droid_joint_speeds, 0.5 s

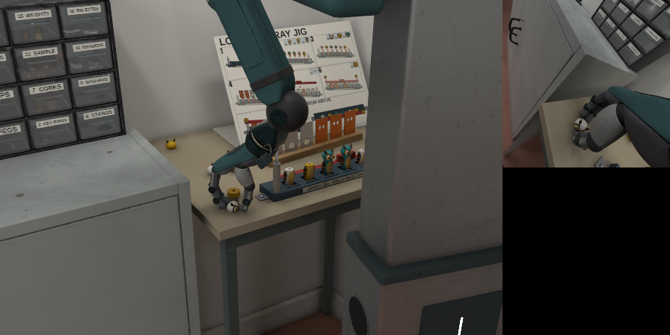R joints -46 95 113 -65 -3, 269 234 17, 2 -3 -100, 66 75 0, 30, tips 15 24 124, 24 69 125, 6 69 125. Torso joints 942. Base. Camera -693 450 551, 88 -23 -42, -26 -96 -2

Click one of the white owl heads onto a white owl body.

[0.00, 0.00, 0.00, 0.00, 0.00, 0.82, 0.000, 0.007, 0.000, 0.000, -0.007, 0.000, 0.000, -0.013, 0.000, 0.000, 0.000, 0.000, 0.000]
